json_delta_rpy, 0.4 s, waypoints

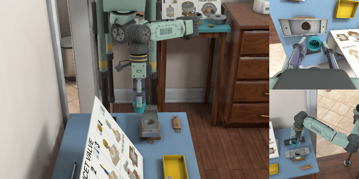R 777 98 974, 27 2 -96, 96 5 27, 47. Base. Camera 1890 156 1674, -86 -6 -51, -6 100 -1

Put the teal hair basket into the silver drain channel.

{"arm": {"position": {"x": -7.0, "y": 36.6, "z": -22.4}, "rotation": {"roll": -0.7, "pitch": 15.0, "yaw": -0.1}, "grip": 0.31}, "base": {"forward": -0.1, "left": -0.1, "turn_left": 0.0}}
